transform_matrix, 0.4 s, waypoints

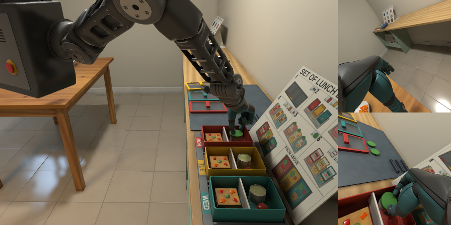R 281 -664 61, 1 1 -100, 93 -37 1, 16, tips 15 25 124, 15 68 125, 6 43 74, -10 40 66. L 380 382 237, 0 0 -100, -100 0 0, 96, tips 15 12 123, 21 -106 124, 4 -106 125, -13 -107 122. Base. Camera -469 -824 495, 77 45 -44, 49 -87 -3
right matrix: 0.367 0.930 0.013 0.281 0.930 -0.367 0.006 -0.664 0.011 0.010 -1.000 0.061; gripper: 0.016; thumb: 0.015 0.025 0.124; index: 0.015 0.068 0.125; middle: 0.006 0.043 0.074; ring: -0.010 0.040 0.066
left matrix: 0.001 -1.000 -0.001 0.380 -1.000 -0.001 0.000 0.382 0.000 0.001 -1.000 0.237; gripper: 0.096; thumb: 0.015 0.012 0.123; index: 0.021 -0.106 0.124; middle: 0.004 -0.106 0.125; ring: -0.013 -0.107 0.122
base: 0.000 0.000 0.000

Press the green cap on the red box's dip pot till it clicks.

right matrix: 0.365 0.931 0.007 0.281 0.931 -0.365 0.003 -0.660 0.006 0.006 -1.000 0.050; gripper: 0.012; thumb: 0.015 0.028 0.124; index: 0.016 0.065 0.125; middle: 0.006 0.043 0.072; ring: -0.010 0.040 0.064
left matrix: 0.000 -1.000 0.000 0.380 -1.000 0.000 -0.001 0.382 0.001 0.000 -1.000 0.237
